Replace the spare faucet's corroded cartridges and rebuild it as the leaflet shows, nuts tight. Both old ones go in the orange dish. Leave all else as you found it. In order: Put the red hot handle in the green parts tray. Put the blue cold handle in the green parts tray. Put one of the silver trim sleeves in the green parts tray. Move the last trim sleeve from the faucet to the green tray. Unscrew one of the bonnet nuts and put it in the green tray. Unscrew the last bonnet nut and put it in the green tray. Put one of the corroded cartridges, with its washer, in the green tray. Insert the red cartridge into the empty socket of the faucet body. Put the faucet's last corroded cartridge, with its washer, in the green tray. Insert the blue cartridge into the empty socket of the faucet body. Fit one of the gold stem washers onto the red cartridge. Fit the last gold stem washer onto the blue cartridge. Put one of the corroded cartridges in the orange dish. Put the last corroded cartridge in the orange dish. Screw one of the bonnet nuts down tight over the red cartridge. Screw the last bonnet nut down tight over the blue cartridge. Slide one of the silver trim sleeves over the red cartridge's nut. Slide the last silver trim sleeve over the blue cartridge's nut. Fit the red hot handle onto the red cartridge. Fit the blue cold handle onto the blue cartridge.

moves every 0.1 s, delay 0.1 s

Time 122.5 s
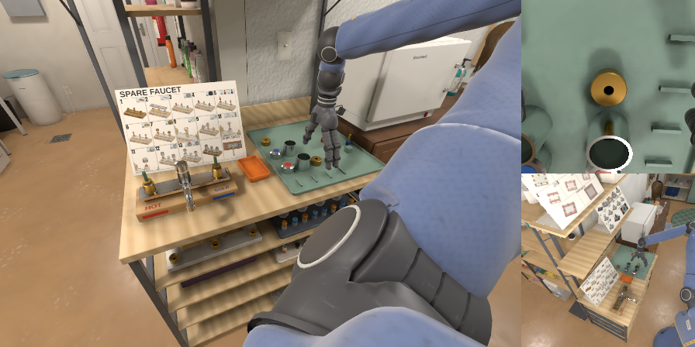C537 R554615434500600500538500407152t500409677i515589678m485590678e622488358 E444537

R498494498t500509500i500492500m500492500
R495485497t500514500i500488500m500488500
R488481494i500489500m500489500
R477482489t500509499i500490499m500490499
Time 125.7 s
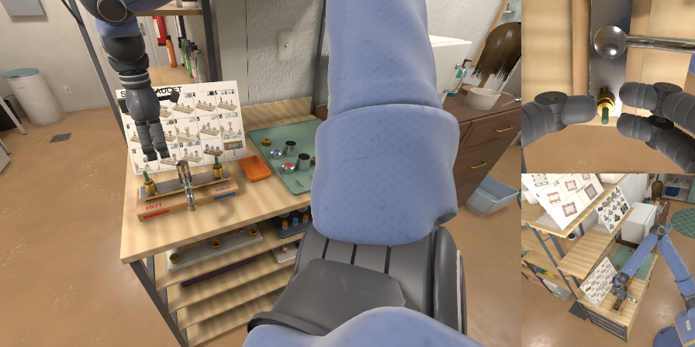C537 R430584383501600500538500408017t500479659i515518660m485519660e537463384 E444537

R469506485e471513510
R481511491e480510507
R492511495
R498505497
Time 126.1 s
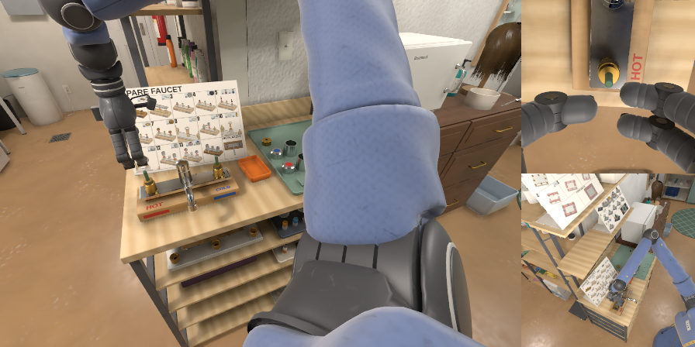C537 R418588378501600500538500408017t500479659i515519660m485519660e524466387 E444537

hold
hold
hold
R499512498500499500500e498520516
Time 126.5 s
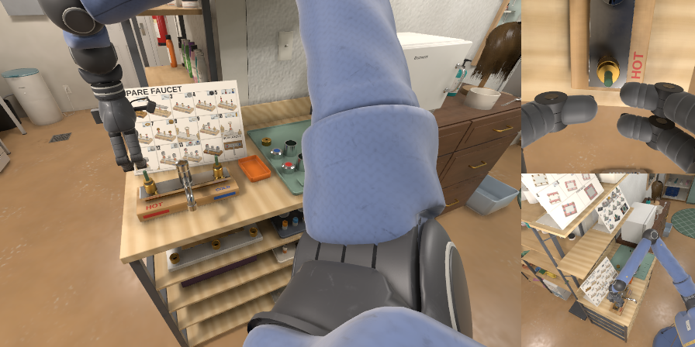C537 R418589378500600500538500408017t500479659i515519660m485519660e523467387 E444537

R499526498e495530523
R501532500e493526519
R501527499
R500514498
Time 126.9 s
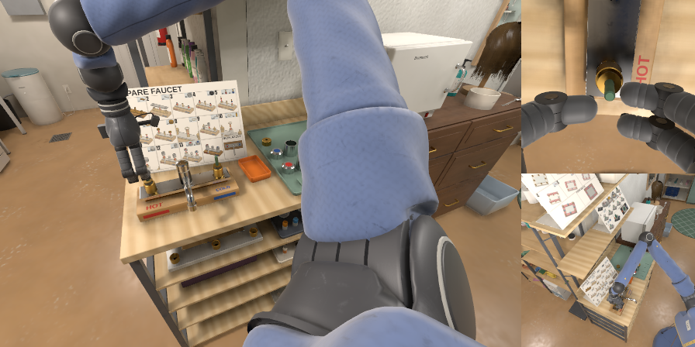C537 R418600378500600500539500408017t500479659i515519660m485519660e520476393 E444537

hold
R501499498
hold
Rt500504500i500496500m500496500
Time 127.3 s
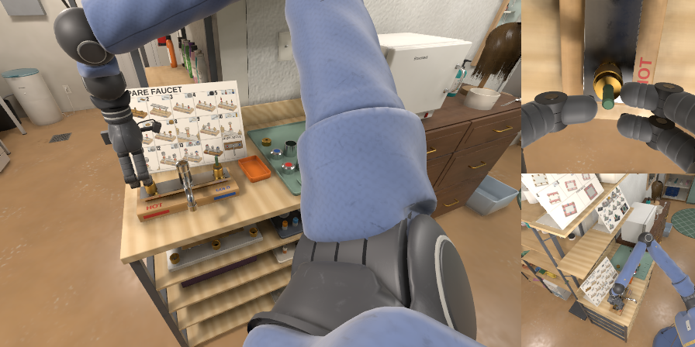C537 R418602378500600500539500408017t500479659i515519660m485519660e519477395 E444537

Rt500505500i500495500m500495500
Rt500505500
R501498499t500504500i500495500m500495500
Rt500503500i500495500m500495500
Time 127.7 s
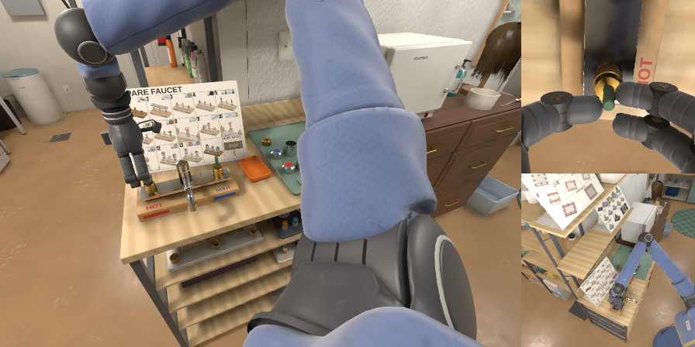C537 R418602378500600500539500408008t500484659i515515660m485515660e520477395 E444537

Rt500503500i500495500m500495500
Rt500504500i500499500m500495500
R500499498t500500499m500501500
Rt500501498i500498498m500500499
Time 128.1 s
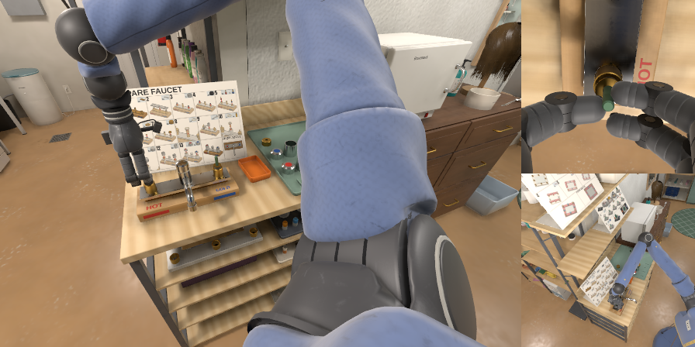C537 R418602378500600500539500408001t500487659i515512661m485509660e520477395 E444537

hold
Rt500502499i500497499m500499500
Rm500499500
hold
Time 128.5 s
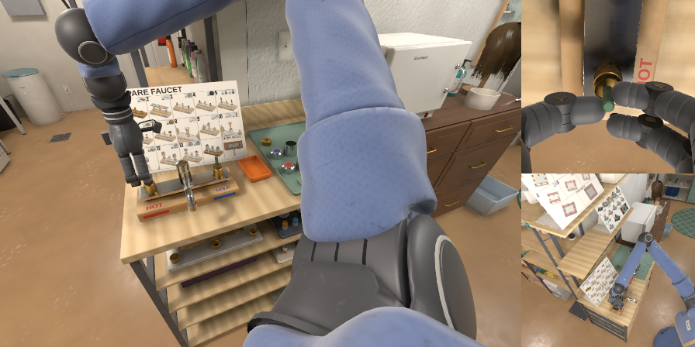C537 R418602378500600500539500408001t500487658i515512660m485510659e520477395 E444537

R501497499i500497499
R501491499
R501483499
R503472500
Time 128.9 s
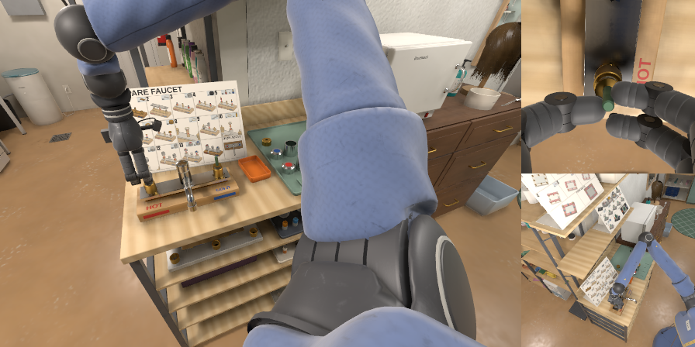C537 R418601378500600500539500408001t500487658i515512660m485509659e520477394 E444537

R508465503
R521467510e530496497
R534473518e541503502
R543481524
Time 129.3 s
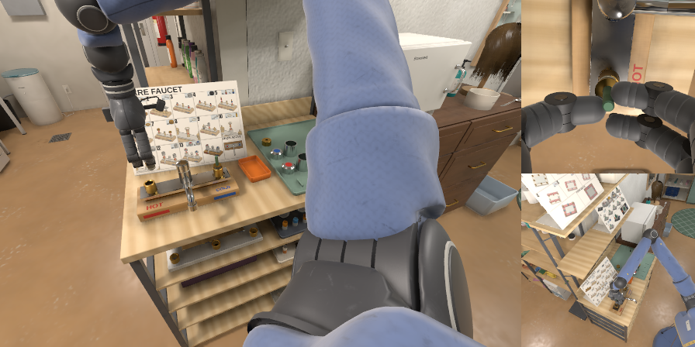C537 R425587382500600500539500408001t500487658i515512660m485509659e529472392 E444537

R546488525
R547496526
R547500526e545522506
R547503526500501499500
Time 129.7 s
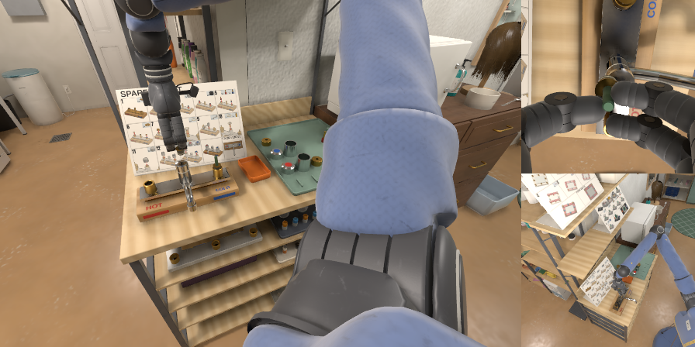C537 R444584393499600499539500408001t500487658i515511660m485509659e550477393 E444537

R548505526
R547506526
R547507526
R545508525e537522497
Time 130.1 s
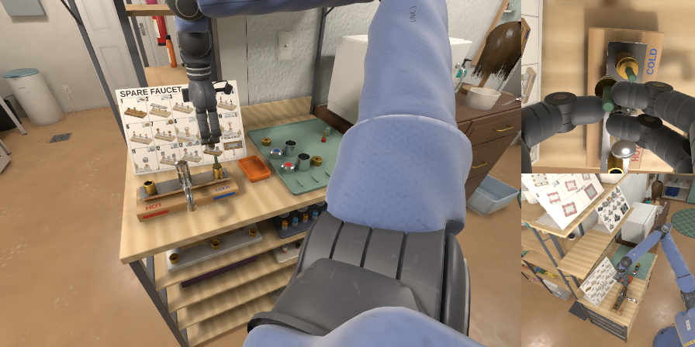C537 R464586405499600499539499408001t500487658i515511660m485509659e570489395 E444537

R544509524e534513492
R542509522e532507489
R542509523e531507488
R542510523e528500485
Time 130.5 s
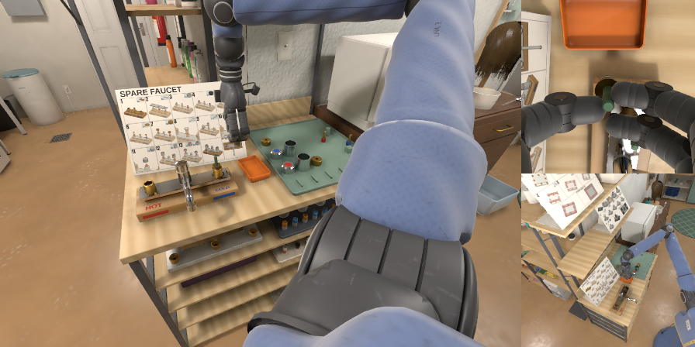C537 R482591415499600498539499408001t500487658i515511660m485509659e586496392 E444537

R542510523e523486479
R542509523e518472473
R544508523502501499500e512464469
R546508525e510467471
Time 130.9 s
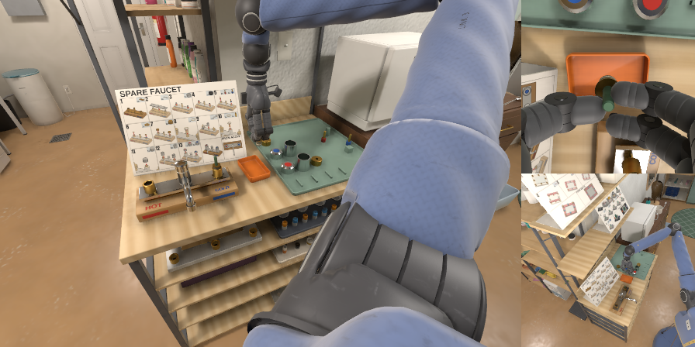C537 R499596426499600498538499408001t500487658i515511660m485509659e597491383 E444537

R548509526e513484479
R548510527
R546511527
R546511526
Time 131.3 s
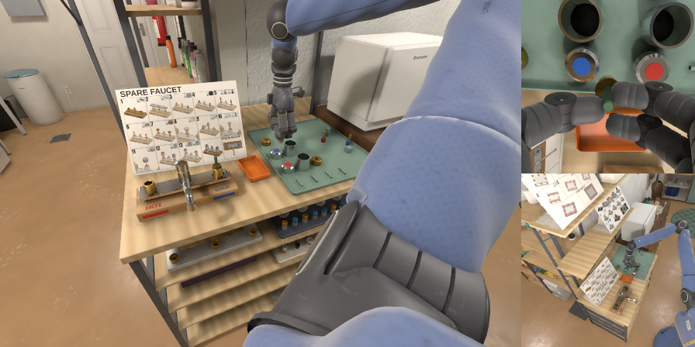C537 R520600438499600499538499407001t500487658i515511660m485509659e603483373 E444537

R546511524
R544512523
R540517522
R532521518
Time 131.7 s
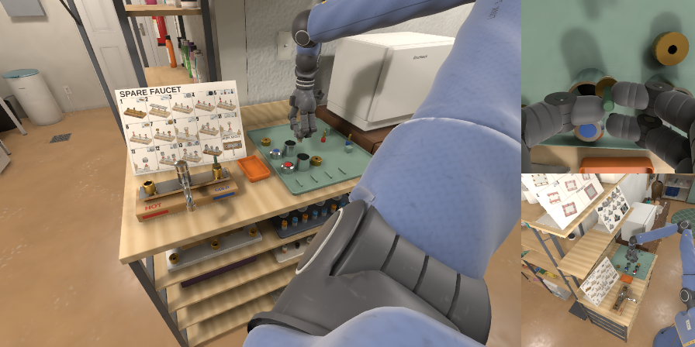C537 R539606449499600499538500407001t500487658i515511660m485509659e608485370 E444537

R519523510
R507519503
R501509500
R500501498
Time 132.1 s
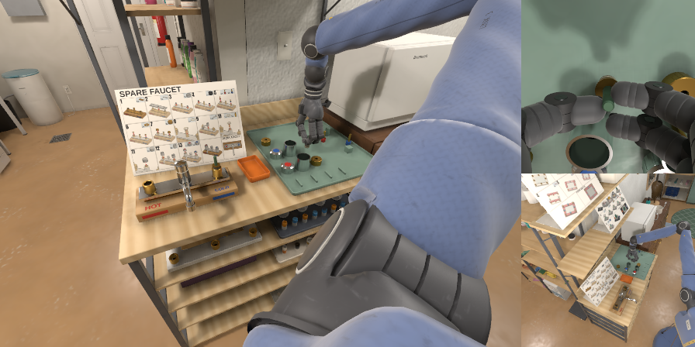C537 R546616453500600499538499407001t500487658i515511660m485509659e609489371 E444537

hold
hold
hold
R500500499
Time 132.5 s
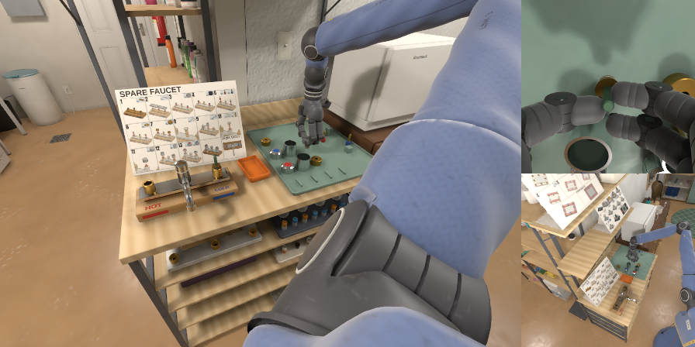C537 R546616453500600500538500407001t500487658i515511660m485509659e610489371 E444537

R500506499
R500512499
R500512499
R500508499
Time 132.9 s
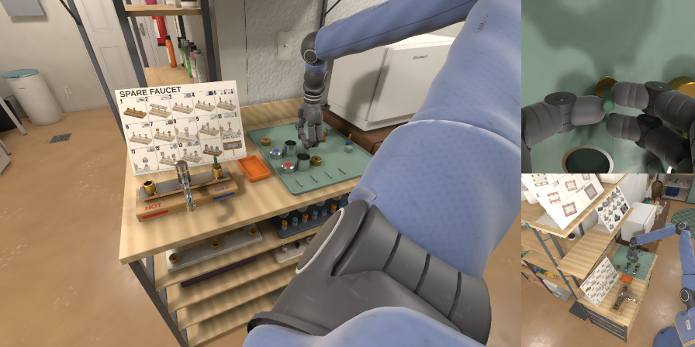C537 R546620454500600500538500407001t500487658i515511660m485509659e610490373 E444537

Ri500496498
hold
hold
hold
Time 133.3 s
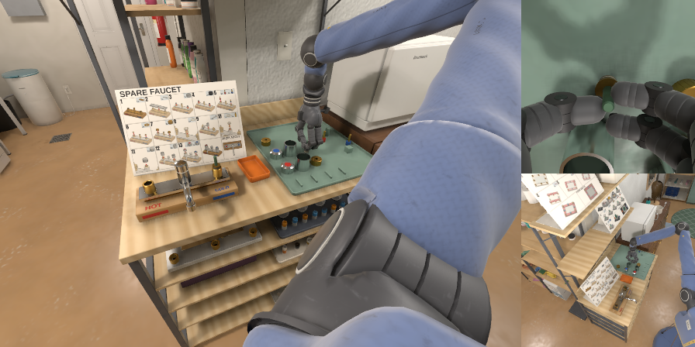C537 R546621454500600500538500407001t500487658i515511660m485509659e610492373 E444537

R500500499t500501500i500498499
Rt500500501i500499500
Rt500498500i500502500m500502500
Rt500497500i500503500m500503500
R501498499t500495499i500505500m500505500
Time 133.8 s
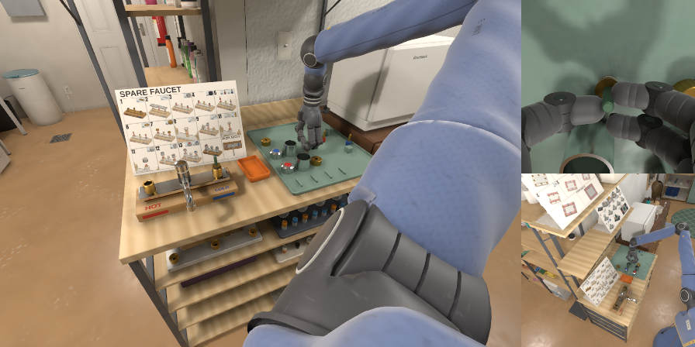C537 R546622454500600500538500407003t500486659i515512660m485510659e610492373 E444537

R501494499t500494500i500506500m500508500
R500483498t500496500
R500472499m500505501
R505468503
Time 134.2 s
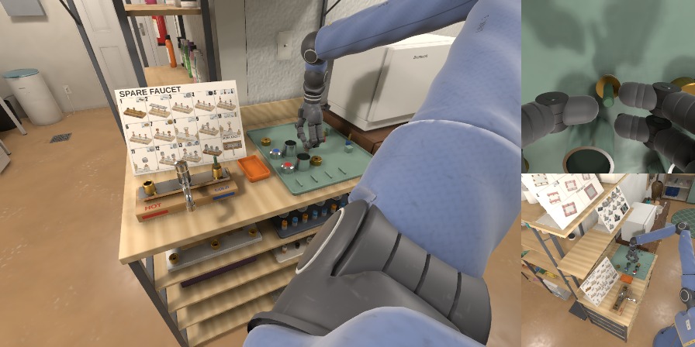C537 R546618453500600500538500407015t500480658i515518660m485517659e610490372 E444537

R512471510
R523480521499501500500
R532490531
R537498536
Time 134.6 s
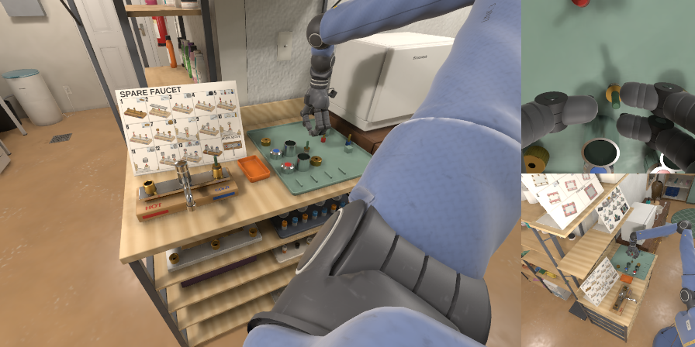C537 R553607461500600499537499407016t500480658i515519660m485519660e608485370 E444537

R536502535
R527508525
R517513514
R508510506
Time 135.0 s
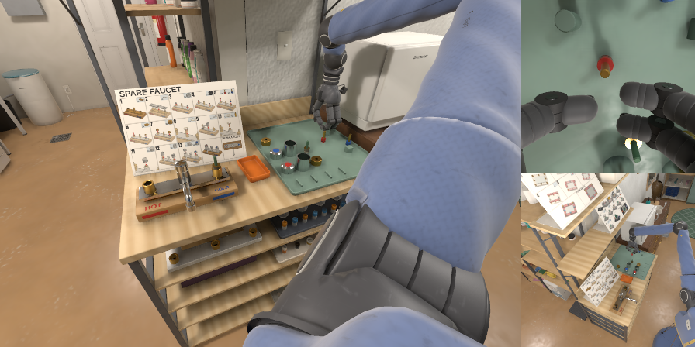C537 R566610474500600498537499407016t500480658i515519660m485519660e604487374 E444537

hold
hold
R500498498
R500500498501500500500
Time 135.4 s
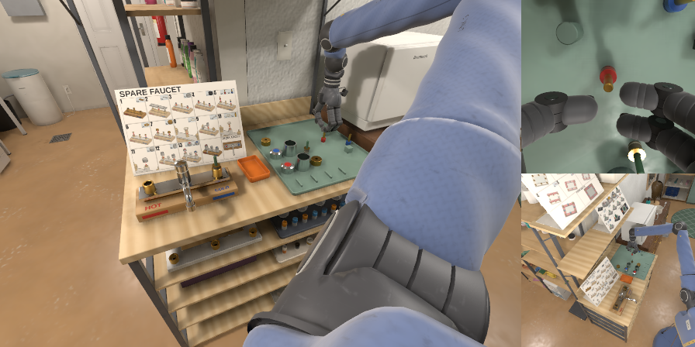C537 R567612475500600499537499407016t500480658i515519660m485519660e604489376 E444537

R500508499
R501516499
R501519498
R500517498
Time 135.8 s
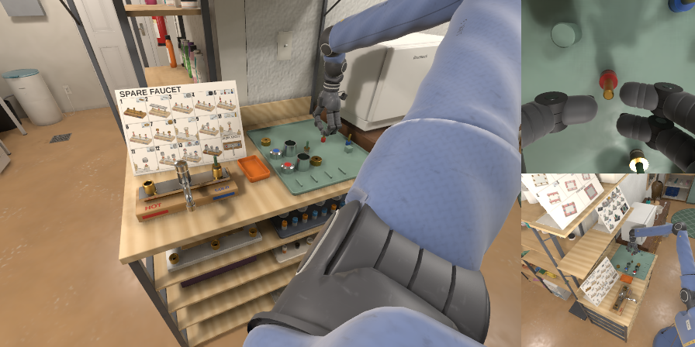C537 R568617475500600499537500407016t500480658i515519660m485519660e605491376 E444537

R500509498
hold
hold
hold
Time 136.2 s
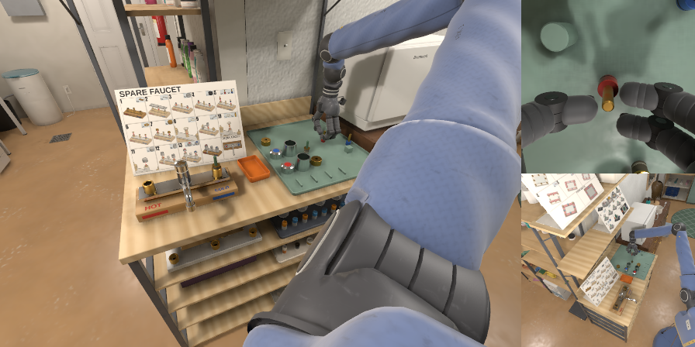C537 R568621475500600500537500407016t500480658i515519660m485519660e606494377 E444537

R500498499t500506500i500496500m500496500
Ri500495500m500495500
Rt500506500i500495500m500495500
Rt500504500i500495500m500495500
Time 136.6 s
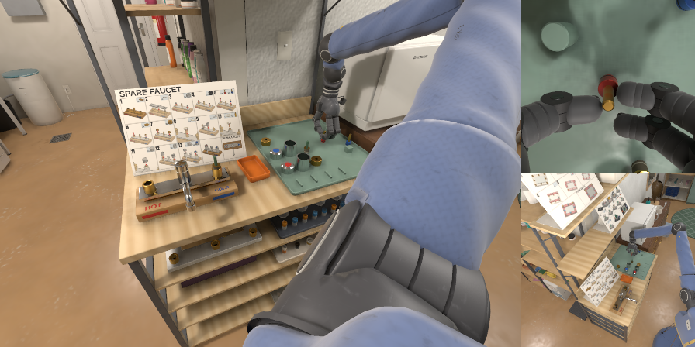C537 R568621475500600500537500407008t500485659i515515660m485515660e606494377 E444537

Rt500503500i500495500m500495500
Rt500503500i500495500m500495500
Rt500498500i500501500m500495500
Rt500500499i500499499m500500499
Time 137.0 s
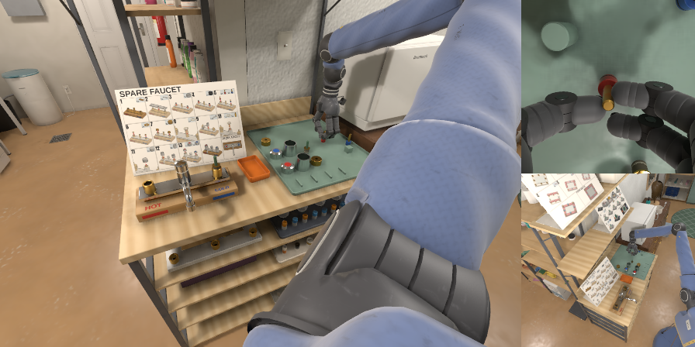C537 R568621475500600500537500407001t500487659i515512661m485510660e606494377 E444537

Rt500502498i500498498m500500499
Rm500501499
Ri500497499
Rm500499500
